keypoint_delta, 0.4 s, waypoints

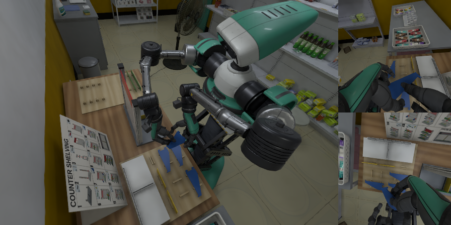R 66 590 354, 84 53 -13, -54 84 -6, 0, tips 15 41 124, 24 53 125, 7 54 125, -10 43 56, -22 42 51. L 96 587 366, -44 89 -11, -71 -27 65, 47, tips 15 -5 123, 15 -89 124, 6 -44 74, -10 -40 66, -22 -39 60. Base. Camera 1582, 7 75 66, 100 -9 0

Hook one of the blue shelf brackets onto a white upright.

R501498500t502517493i498492497m498491496r500500500l500500500 L515444485506503480519507519t500500500i500500500m500500499r500500500l500500500 B500500500
